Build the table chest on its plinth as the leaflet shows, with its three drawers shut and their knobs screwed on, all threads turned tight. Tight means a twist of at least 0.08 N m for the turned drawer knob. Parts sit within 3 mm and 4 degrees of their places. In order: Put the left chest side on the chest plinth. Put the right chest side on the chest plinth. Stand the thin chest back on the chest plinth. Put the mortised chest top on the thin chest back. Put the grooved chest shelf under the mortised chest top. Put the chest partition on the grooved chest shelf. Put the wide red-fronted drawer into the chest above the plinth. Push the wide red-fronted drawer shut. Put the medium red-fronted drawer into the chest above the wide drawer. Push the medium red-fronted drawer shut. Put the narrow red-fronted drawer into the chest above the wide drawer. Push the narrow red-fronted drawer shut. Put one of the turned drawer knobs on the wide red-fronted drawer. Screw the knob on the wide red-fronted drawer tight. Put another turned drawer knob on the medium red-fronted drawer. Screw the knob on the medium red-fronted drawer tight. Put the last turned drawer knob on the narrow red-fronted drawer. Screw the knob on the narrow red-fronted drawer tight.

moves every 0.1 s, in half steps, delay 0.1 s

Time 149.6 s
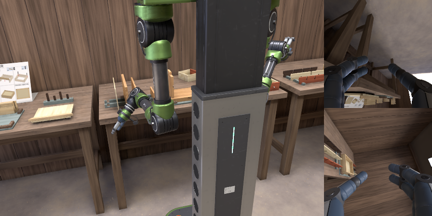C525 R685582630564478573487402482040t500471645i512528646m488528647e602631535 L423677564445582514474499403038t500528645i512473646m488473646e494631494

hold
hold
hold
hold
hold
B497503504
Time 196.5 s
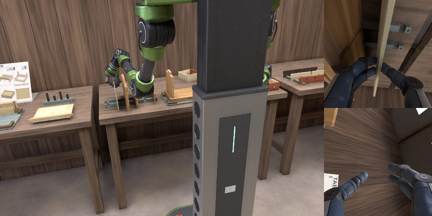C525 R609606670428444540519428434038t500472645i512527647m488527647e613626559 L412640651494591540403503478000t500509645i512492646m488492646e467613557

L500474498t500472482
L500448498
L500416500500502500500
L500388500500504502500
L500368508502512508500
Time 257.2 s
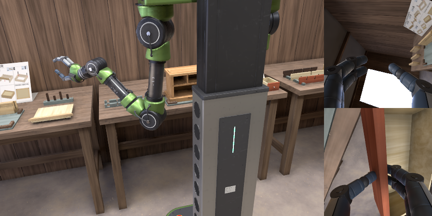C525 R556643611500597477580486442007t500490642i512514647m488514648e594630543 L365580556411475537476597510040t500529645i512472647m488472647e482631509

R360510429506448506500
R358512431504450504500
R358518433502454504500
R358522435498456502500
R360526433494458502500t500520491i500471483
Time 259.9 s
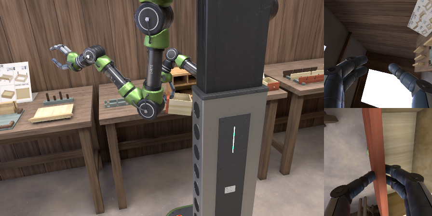C525 R499637582512596477599487499008t500489643i512513647m488513647e574611547 L365563556411475537477597510040t500529645i512472647m488472647e480615509

R502438500500500498500e498440502 L504436498e500440500
R502436500e498440502 L502438498e500440500
R502436498e498440502 L502438496e500440500
R502438498e500440500 L502440496e502440500
R502438498e500440500 L502440496e502440500
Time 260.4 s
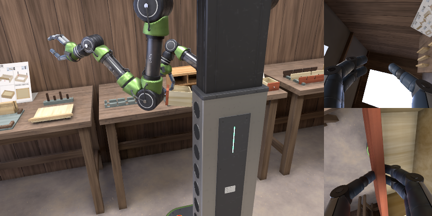C525 R499625582513596476599487499008t500488644i512513647m488513647e574599547 L365552556411475537477597510040t500529645i512472647m488472647e480604509

R502438498e500440500 L504438498e502440500
R504438498e500440502 L504438498e500440500
R504440498e500440500 L504440498e502440500
R502446498e502440500 L504446498e506440498
R502458500e502450500 L502460498e508450496
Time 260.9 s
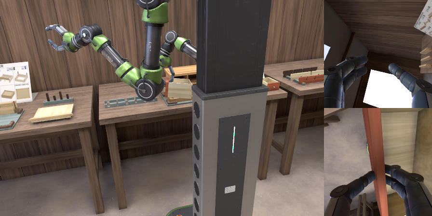C525 R499614582513596477599487499008t500488644i512513647m488513647e574588547 L365541556411475537477597510040t500529645i512472647m488472647e481592509

L502474498
hold
L504494498
R502494498
hold
hold
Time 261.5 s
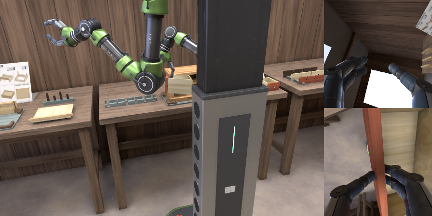C525 R499611582513596476599487499008t500488644i512513647m488513647e575584547 L365537556411475537477597510040t500529645i512472647m488472647e482588509

B501499502
Rt500520491i500472483m500470481 B504494510
B509487521
B515481532
B520475542
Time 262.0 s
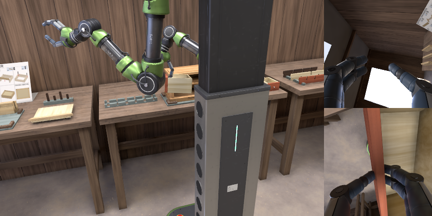C525 R498610583514596477599486505008t500488644i512512646m488512646e576584552 L366537550409475532476597509040t500529645i512472647m488472647e485588509

B524469551
B528464560
B533461568
B536457574
B538455579
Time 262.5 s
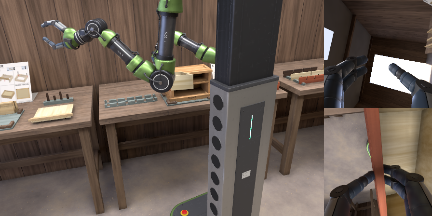C525 R494610590519596481596487526008t500488644i512512646m488512646e577584577 L373537528404474511475597503040t500529645i512472647m488472647e498588515

B539453582
B540453583
B540453582
B539454581
B537455578
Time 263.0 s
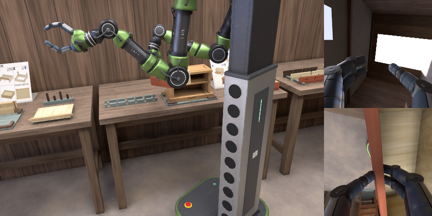C525 R487611597524596487584487553008t500488644i512512646m488512646e569584608 L389537503405474483475597495040t500529645i512472647m488472647e512588525

B535458573
B532461567
B528465559
B523470550
B518476540
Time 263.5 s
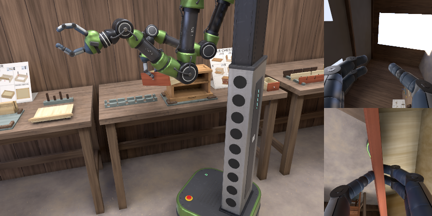C525 R480611601526596493569487571008t500488644i512512646m488512646e558584630 L406537487411474461477597490040t500529645i512472647m488472647e521588537

B513483530
B509489520
hold
hold
hold
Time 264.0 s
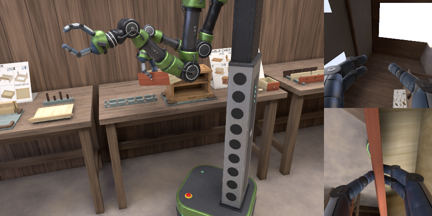C525 R478611601526596495565487575008t500488644i512512646m488512646e554584636 L411537482414475456477597488040t500529645i512472647m488472647e523588540

hold
hold
hold
R506514504500492500500
R510534504500482500500
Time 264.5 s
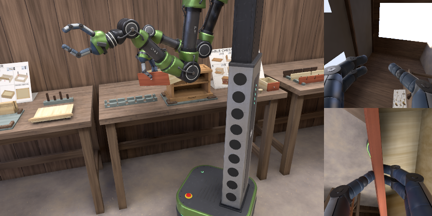C525 R478611601526596495564487576008t500488644i512512646m488512646e554584636 L411537482414475456477597488040t500529645i512472647m488472647e523588540

R518560503500470500500
R528578503502462500500
R546586502504454502500
R564588500506452502500
R584582499506450504500
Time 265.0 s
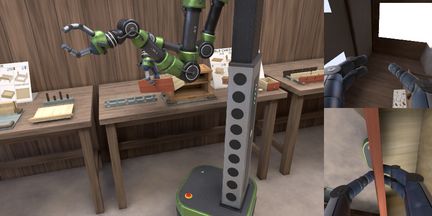C525 R483625601526597502544486589008t500487644i512512646m488512646e559586636 L411537482414475456477597488040t500529645i512472647m488472647e523588540

R600574496508450506500
R616562494510450508500
R628552495510450510500
R638542497510450510500 L504498500
R644536503508452512500
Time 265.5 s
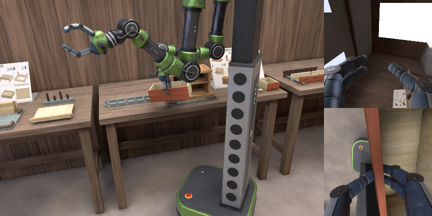C525 R504638600517597515514483597008t500487644i512512646m488512646e577589640 L411537482414475456477597488040t500529645i512472647m488472647e523588540

R646530511506454512500
R647528519503456514500
R645528531503460514500
R643530543504464512500
R634530553502470512500
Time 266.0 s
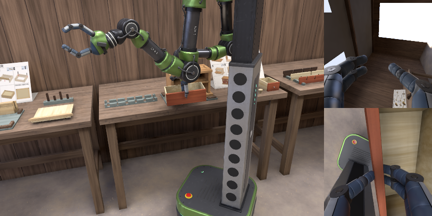C525 R531644604503598521488480597008t500487644i512512646m488512646e602586654 L411537482414475456477597488040t500529645i512472647m488472647e523588540

R622528558502474510500
R588522559502482508500
R554514554
R525506539502494502500
hold
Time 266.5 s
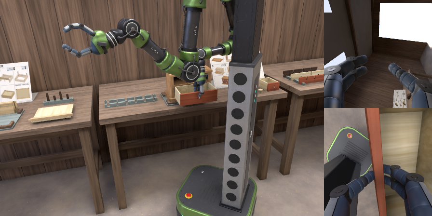C525 R547649614495598521477479595008t500487644i512512646m488512646e618579664 L412537482414474456477597488040t500529645i512472647m488472647e523588540

hold
hold
R502498502
hold
R502498502
R498502508496502500500
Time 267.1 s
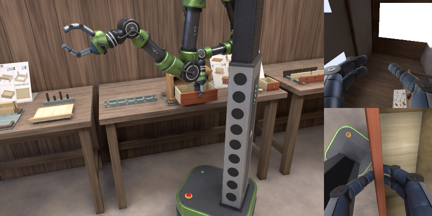C525 R547649616495598521476479595008t500487644i512512646m488512646e619578664 L411537482414475456477597488040t500529645i512472647m488472647e523588540

R494506514492504500500
R491508518492504500500
R493506520494504500500
R495502518
R497500516
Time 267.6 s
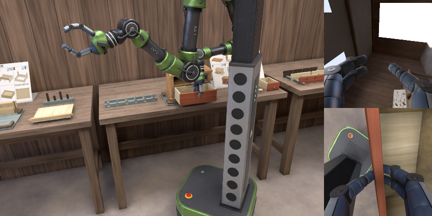C525 R546650619496599516478483596008t500487644i512512646m488512646e623578659 L411537482414475456477597488040t500529645i512472647m488472647e523588540

R497498516500500500500
R498498514
hold
R500498506
hold
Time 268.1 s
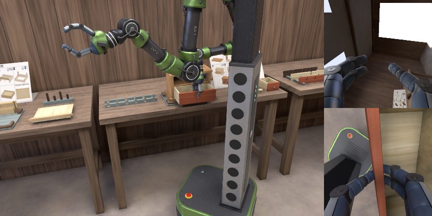C525 R545650621497599516479484596008t500487644i512512646m488512646e624578656 L411537482414475456477597488040t500529645i512472647m488472647e523588540

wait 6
R500498502
hold
hold
R502498500
hold
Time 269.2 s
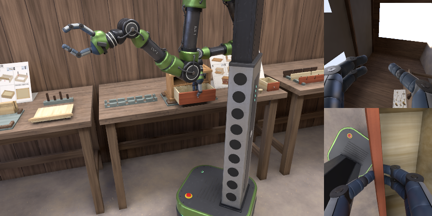C525 R545650621497599516478484596008t500487644i512512646m488512646e624578656 L411537482414475456477597488040t500529645i512472647m488472647e523588540

hold
R497498518
R493498538
R488498558
R486496568502500498500
R488496566
R488500560500500498500t500517493i500479488m500477487
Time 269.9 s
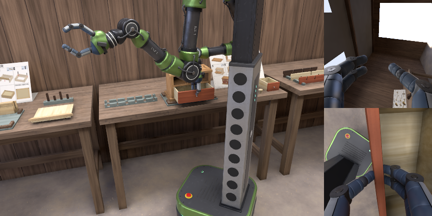C525 R544650629497599515478484596008t500487644i512512646m488512646e626578646 L411537482414475456477597488040t500529645i512472647m488472647e523588540

R493500542t500506498i500492497m500492497
R495500526t500499500i500501500m500501500
R500498512t500498500i500502500m500502500
Rt500497500i500503500m500503500
Rt500497500i500504500m500504500
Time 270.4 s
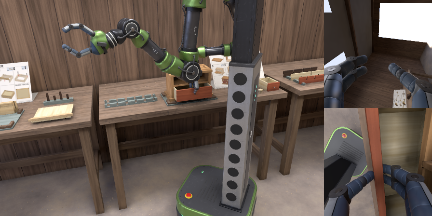C525 R542650636498599515478485596013t500484645i512514646m488514646e625579640 L411537482414475456477597488040t500529645i512472647m488472647e523588540

Rt500493500i500507500m500507500
Rt500492500
Rt500495500
R502496500t500499500
R502478500m500501500
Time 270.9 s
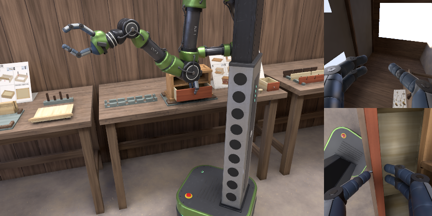C525 R542650636498599515478484596027t500476645i512520646m488520646e625579640 L411537482414475456477597488040t500529645i512472647m488472647e523588540

R502456496502498500500t500503500i500497500m500496500
R497440480510494502500t500503500i500496500
R491436462520490503500t500503500
R484454445532488503500t500503500i500496500m500495500
R480476433538486503500t500503500i500496500
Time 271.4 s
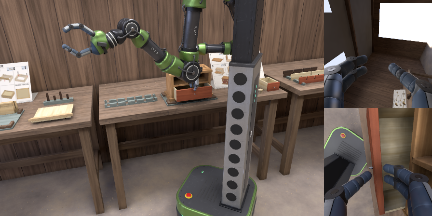C525 R541642633496598521475478594020t500480645i512517646m488517646e624579649 L412537482414474456477597488040t500529645i512472647m488472647e523588540

R480502433542486507500t500503500i500496500m500496500
R482518435544488510500t500503501i500496500m500495500
R486532445546490514500t500503501i500496500
R492538456545494516500t500504500i500496500m500495500
R499540468545496518500t500505500i500496500m500495500
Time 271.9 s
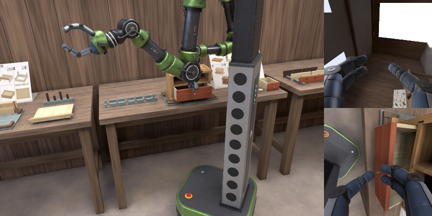C525 R537643622489587548470451582010t500484646i512512646m488511646e606584661 L411537482414475456477597488040t500529645i512472647m488472647e523588540

R505540480545498518500t500505500i500496500m500495500
R510540490545502518500t500504500i500496500m500495500
R512538500545506520500t500505500i500496500
R512536508545508520500t500505500i500496500
R509534514543510520500t500505500
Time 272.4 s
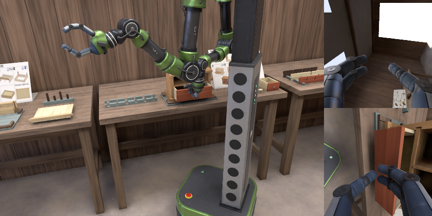C525 R538650620481566572478425563000t500491645i512507646m488505647e594587659 L411537482414475456477597488040t500529645i512472647m488472647e523588540

R507532516541510517500t500507497i500495498m500494498
R505530520539510517500t500517490i500486493m500486493
R501522530530508513500t500524484i500480489m500479488
R497514540520504509500t500520487i500483491m500483490
R492508552t500513493i500489495m500489494
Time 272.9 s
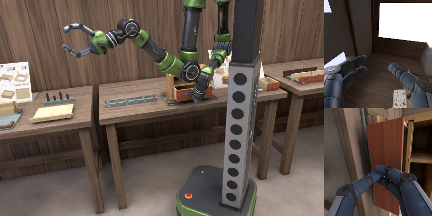C525 R539656624480543588490410542000t500498642i512501645m488501645e589588653 L411537482414475456477597488040t500529645i512472647m488472647e523588540

R490504560t500505498i500495498m500495498
R488500568t500499500i500500501m500499500
R487500572t500497501i500502501m500501501
R487500572m500501500
R488500568m500501500
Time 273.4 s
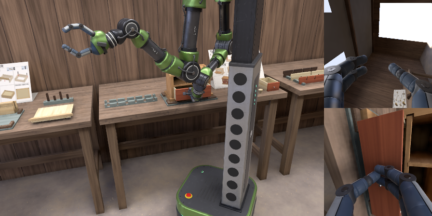C525 R536656636480541589491409540000t500495644i512502646m488502646e595587658 L411537482414475456477597488040t500529645i512472647m488472647e523588540

R490500554m500501500
R493498542
R495498532
R497500524
R497500516
